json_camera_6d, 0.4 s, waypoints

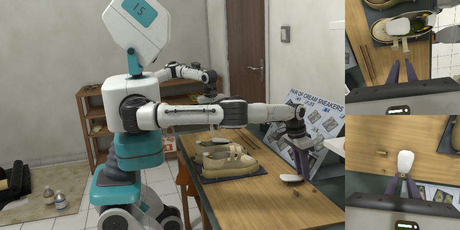R 502 225 1121, 27 91 30, -14 -27 95, 30. L 205 64 1469, 11 95 29, -98 14 -12, 21. Base. Camera 635, -10 -95 -29
{"right": {"position": [0.502, 0.225, 1.121], "rotation": [-0.952, 0.302, -0.052, -0.139, -0.273, 0.952], "gripper": 0.030}, "left": {"position": [0.205, 0.064, 1.469], "rotation": [0.152, 0.270, -0.951, -0.983, 0.144, -0.116], "gripper": 0.021}, "base": [0.000, 0.000, 0.000]}

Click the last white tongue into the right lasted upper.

{"right": {"position": [0.505, 0.234, 1.124], "rotation": [-0.951, 0.304, -0.052, -0.139, -0.272, 0.952], "gripper": 0.030}, "left": {"position": [0.205, 0.064, 1.469], "rotation": [0.152, 0.269, -0.951, -0.983, 0.145, -0.116], "gripper": 0.021}, "base": [0.000, 0.000, 0.000]}
